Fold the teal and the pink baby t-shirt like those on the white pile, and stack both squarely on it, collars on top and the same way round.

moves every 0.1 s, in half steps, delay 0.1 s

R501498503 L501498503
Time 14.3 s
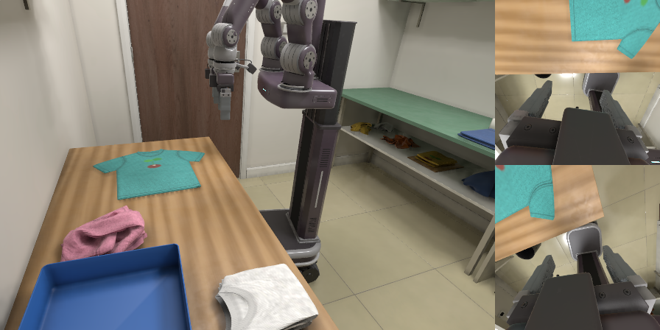C527 R473587562500600500485500599094e504476594 L487577483500600501485499599094e524469513

B501503501
B504511505
B508522509
B512532513
B515541517
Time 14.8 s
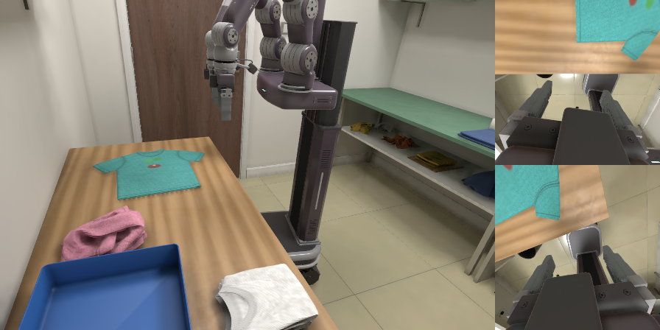C527 R473587555500600499483501599094e503476588 L488577476500600500483500599094e524469507

B517549521
B519555523
B520559525
B521562526
B521562526
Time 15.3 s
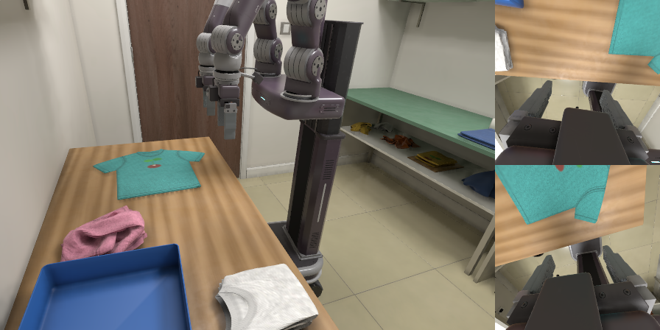C527 R470587516500600500475500597094e498476555 L493577439500600501475499597094e525469476

B520559525
B519555523
B517549521
B515542517
B512533514
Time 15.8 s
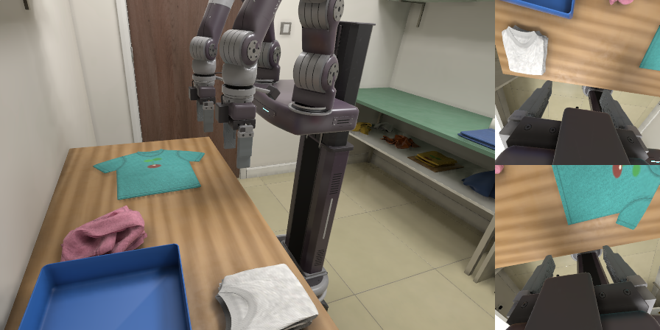C527 R472587479500600500467500594094e496476517 L500578404500600501467499594094e530469441

B508523510
B504512505
hold
hold
hold
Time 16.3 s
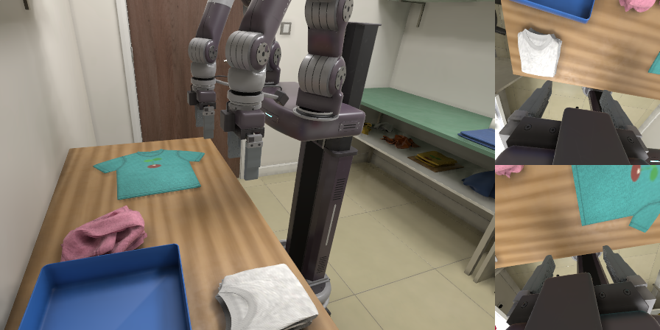C527 R473587466500600500464500593094e496475504 L504577392500600501464499593094e533469429

hold
hold
hold
hold
R502498505 L502496505
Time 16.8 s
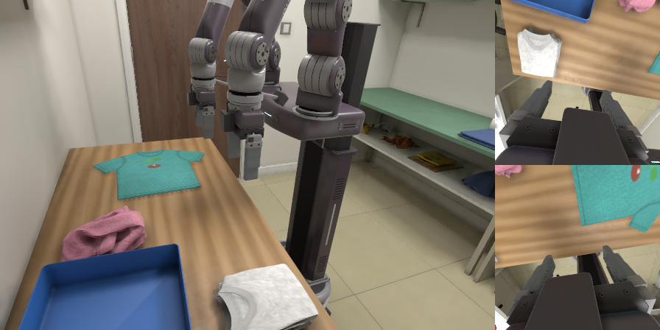C527 R473587466500600500464500593094e496476504 L504578392500600501464499593094e532469429

hold
hold
R482500527500488500496 L482502527500512500496
R464500554500476500492 L464504554500524500492
R457502567500472500500 L457504567500530500500
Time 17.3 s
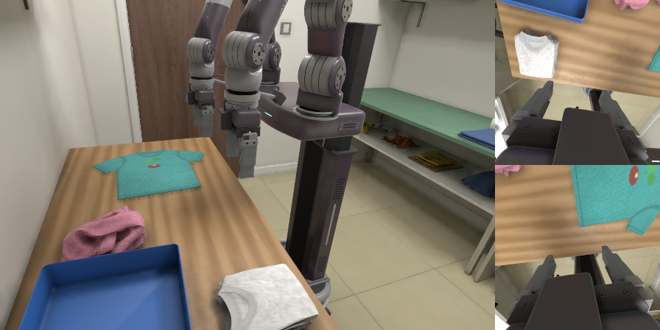C527 R470587470500600500459500591086e495475505 L501578395500600501470499595086e532469430

R460504566500470500496 L458506565499530502496
R462504560500470500500 L461508562499530502500
R463506558502470501496 L463510558500530500496
R463508558501470503500 L463514558502530501500
R464510556499470502496 L463516558502528501496
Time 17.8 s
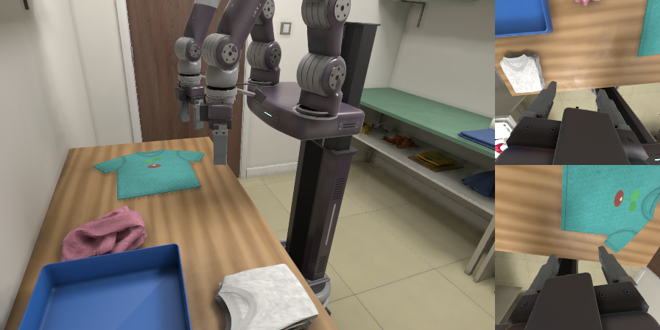C527 R459589486501600500435501576078e488474513 L490581412501600500497500600078e526469436

R465512557500470500500 L464516556501530503500
R466512555502472501496 L464516554501530503496
R468514552502472501500 L467518553499530502500
R468514550502470501496 L470522552500530500496
R468516550501470503500 L468522550502530501500
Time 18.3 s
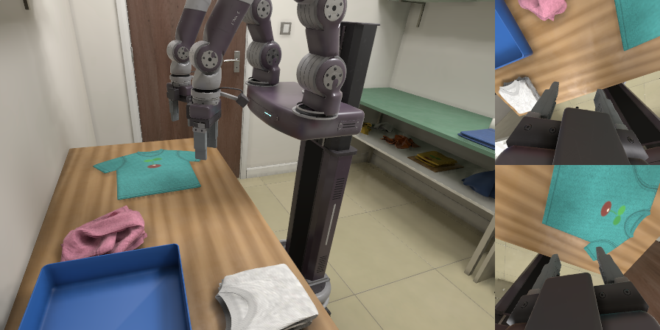C527 R450593500501600500417501555066e481476519 L480586426501600500525500597066e518472441

R470516546501470503496 L469522548502528501496
R473518545500472500500 L472524547501528503500
R473518545500472500496 L472526547501530503496
R473518543501470503500 L473526545500530500500
R477520540501470503496 L475526544500530500496
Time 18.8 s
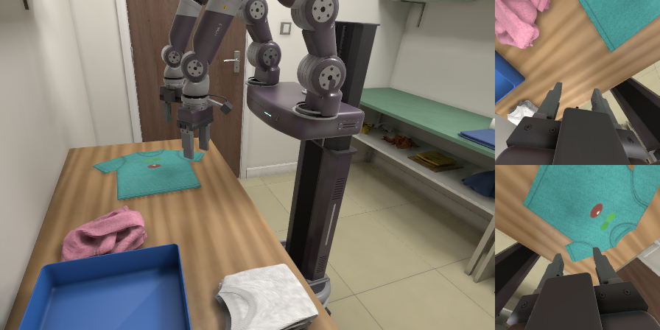C527 R441598512501600499405501530058e474479525 L471593438500600500550500586058e510477446

R478520538502472501500 L478526543501530503500
R478520536502472501496 L479528541501528503496
R479520535499472502500 L478528538500528500500
R480522533499472502500 L480528537500528500500
R482524532502476501500 L481528535502524501500
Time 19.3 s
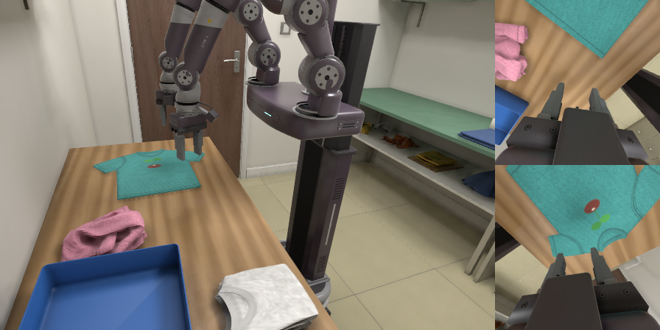C527 R435604522500600499400500503050e467484530 L464601449501600499572500569050e501484452

R483526530502480501497 L484532534502520501497
R484528528500482500500 L484536532501518503500
R484532528500482500500 L485538531499518502500
R487538527499482502500 L483542530500518500500
R487540525501482503497 L484544528502518501497
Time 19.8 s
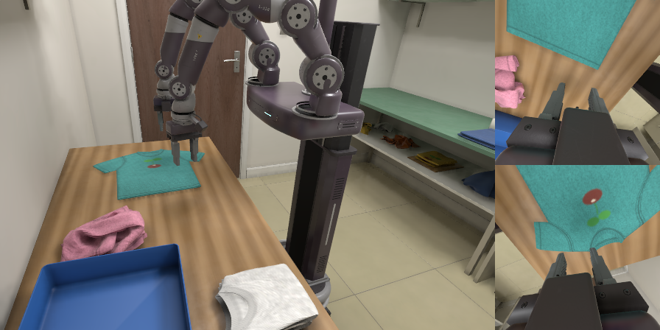C527 R430611530501600500401501485047e460491534 L460610458500600500583500556047e494492458

R488542523502482501500 L487546527501518503500
R489544521500482500500 L489548526499518502500
R490546520499482502500 L489550526500518500500
R490542518501484503500 L491546522502516501500
R495524511502490501500 L496528514501510503500
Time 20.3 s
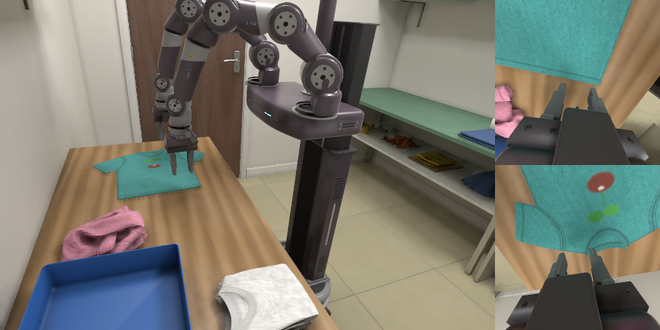C527 R426625537500600500406500467044e453502538 L455625466501600500592499539044e487505463

R501506503500496500497 L501508503501504503497
R505498498499500502497 L503498499500502500497
R505496498 L503496499500500500500
hold
R500498500
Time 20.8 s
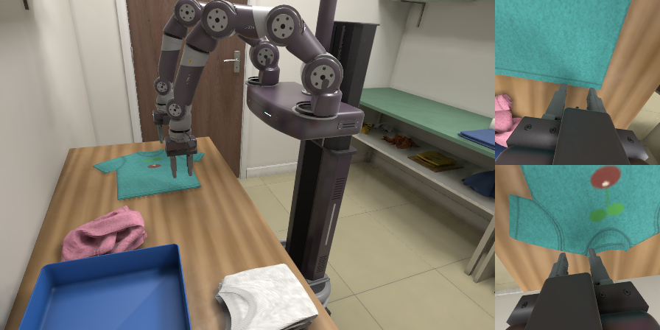C527 R426627538500600500407500464041e452505539 L454627467500600500593500536041e486508464

hold
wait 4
R503496497 L503498497
L503496497
hold
R503496499 L503498499
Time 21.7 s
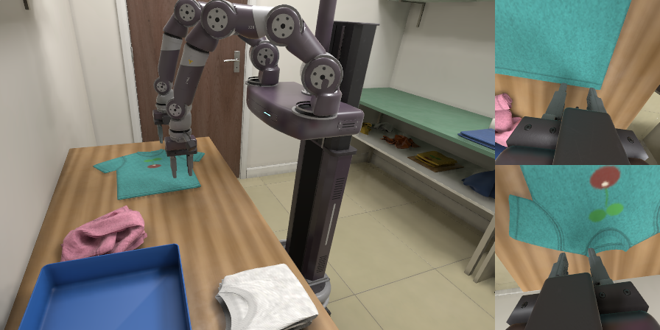C527 R425627537500600500407500464041e452505539 L454627467500600500593500536041e486508464

hold
R502500501 L503502499
R503516503 L504516502
R505532504 L504532502
R504536506 L504536502
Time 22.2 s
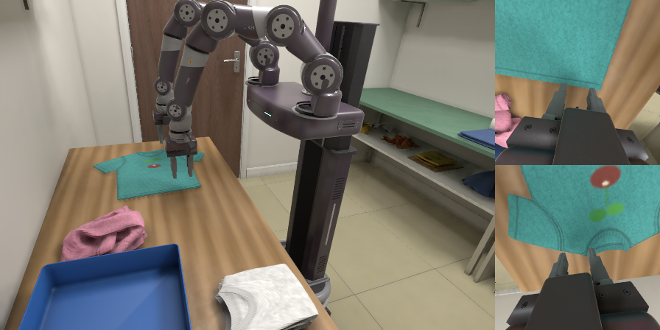C527 R425629538500600500407499464041e451506539 L455629467500600500593500536041e485509464

R502532505 L502532501
R503526503 L504526502
R504520502 L504520500
R504514502 L503514499
R503510499 L503512499
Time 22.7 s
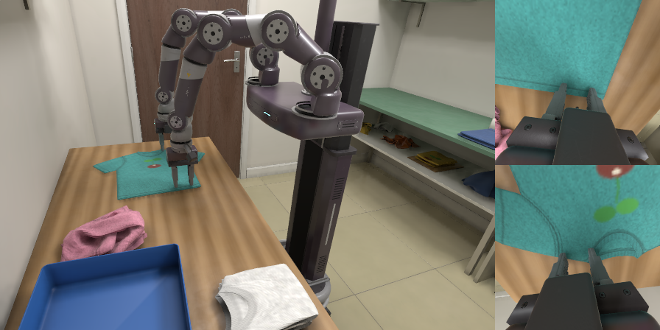C527 R426637539500600500407500464041e448514540 L455637467500600500593500536041e483516465

R501508498 L503510499
R501506498 L503508499
R502504501 L503506499
R502506501 L502508501
hold
